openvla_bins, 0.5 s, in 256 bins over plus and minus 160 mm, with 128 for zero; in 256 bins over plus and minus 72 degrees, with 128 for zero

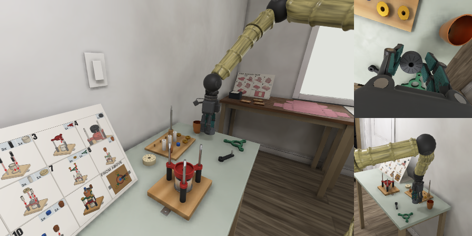R 160 48 848, -4 94 35, 49 -29 82, 55. Base. Camera 423, 3 -94 -35

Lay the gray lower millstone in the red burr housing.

94 103 31 128 130 128 111 128 128 128
